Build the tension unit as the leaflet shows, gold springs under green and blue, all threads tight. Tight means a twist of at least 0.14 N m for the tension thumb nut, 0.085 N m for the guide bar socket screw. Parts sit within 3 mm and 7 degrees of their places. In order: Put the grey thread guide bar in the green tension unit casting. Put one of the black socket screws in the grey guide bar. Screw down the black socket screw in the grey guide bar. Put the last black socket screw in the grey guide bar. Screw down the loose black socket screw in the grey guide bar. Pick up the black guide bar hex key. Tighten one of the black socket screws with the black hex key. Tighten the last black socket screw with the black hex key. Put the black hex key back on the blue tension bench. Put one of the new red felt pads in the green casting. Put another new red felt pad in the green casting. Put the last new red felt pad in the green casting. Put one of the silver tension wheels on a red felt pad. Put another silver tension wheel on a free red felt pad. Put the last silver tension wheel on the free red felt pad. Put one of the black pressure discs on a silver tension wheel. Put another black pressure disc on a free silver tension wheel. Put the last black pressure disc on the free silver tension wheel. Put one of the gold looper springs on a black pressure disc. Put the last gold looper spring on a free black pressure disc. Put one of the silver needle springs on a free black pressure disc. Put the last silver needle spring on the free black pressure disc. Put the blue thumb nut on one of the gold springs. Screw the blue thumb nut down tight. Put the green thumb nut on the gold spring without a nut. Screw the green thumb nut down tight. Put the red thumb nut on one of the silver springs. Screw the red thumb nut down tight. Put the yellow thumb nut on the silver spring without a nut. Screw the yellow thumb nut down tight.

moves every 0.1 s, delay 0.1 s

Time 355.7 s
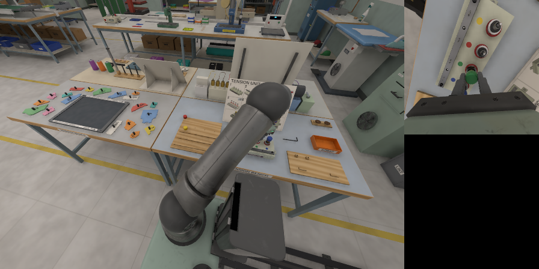C550 R584663380500600500472500596027e538554321

R500500500500502500493
R500500500500519500500
R500500500500541500500
R500500500500552500500
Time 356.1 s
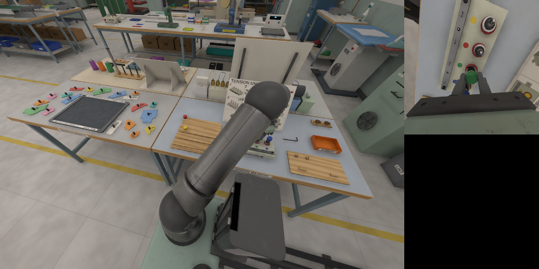C550 R584663380500600500483500599027e537554321

R500500500500554501500
R500500500500554501500
R500500500500555500500
R500500500499555500500
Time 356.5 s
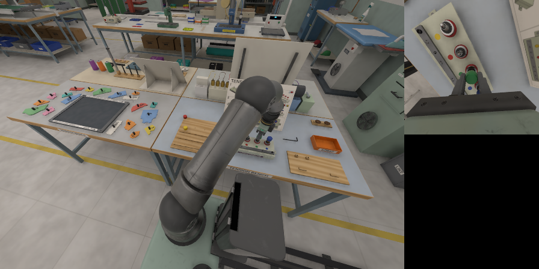C550 R584663380500600501568500574027e532553327

R500500500499554500500
R500500500500554500500
R500500500500555500500
R500500500500555501500
